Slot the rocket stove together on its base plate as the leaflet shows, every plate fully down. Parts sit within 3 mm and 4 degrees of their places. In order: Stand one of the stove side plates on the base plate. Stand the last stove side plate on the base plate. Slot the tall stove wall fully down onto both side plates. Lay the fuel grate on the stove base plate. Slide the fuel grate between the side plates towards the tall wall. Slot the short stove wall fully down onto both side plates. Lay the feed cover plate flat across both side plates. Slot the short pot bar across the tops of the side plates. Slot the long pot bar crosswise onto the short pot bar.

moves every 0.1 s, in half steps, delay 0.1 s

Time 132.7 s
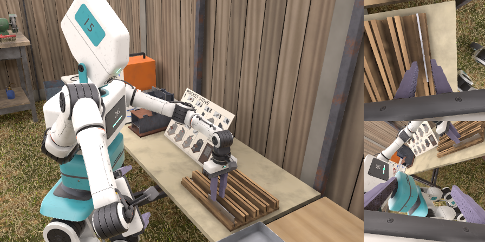C526 R471658452508542591538583459128e440589449 L540729534499600501415500448030e504666599

hold
hold
L500522500497500501500
L499542502497500501470
L498544504
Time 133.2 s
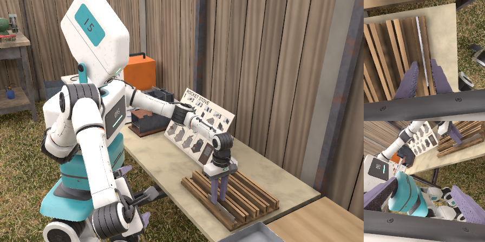C526 R471658452508542591538583459128e440589449 L540733534499600499415499448030e503669600

L499532502
L499518502
hold
hold
hold
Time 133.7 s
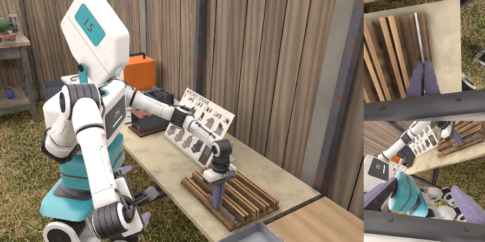C526 R471658452508542591538583459128e440589449 L540738534499600499415499448003e503671600

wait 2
L500476500
L500454500e508474506
L499438502
L496436514499498502500
L486446540499496502500
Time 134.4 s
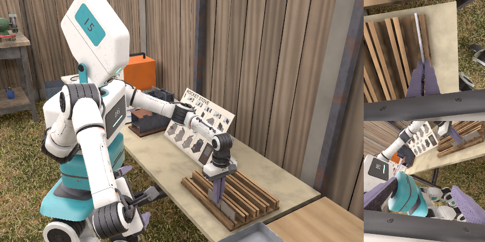C526 R471658452508542591538583459128e440589449 L539728535499600499415499448003e505665602

L477460567500494500500
L470470587500490500500
L466472599499488502500
L466476604499488502500e485492606
L464478605501488503500e480474608
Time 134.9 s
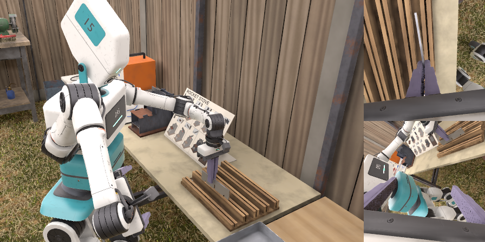C526 R471658452508542591538583459128e440589449 L532718556500600498420499441003e503665628

L462478604501486503500e472472606
L463476602502486501500
L465474603502484501500
L463474602501480503500
L463474602501478503500
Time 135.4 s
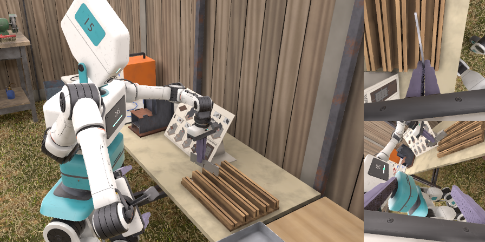C526 R471658452508542591538583459128e440589449 L522712584500600499428499430003e492660655

L463472602500478500500
L461470601500476500500
L461470601501474503500
L462470599501474503500
L462470599500474500500
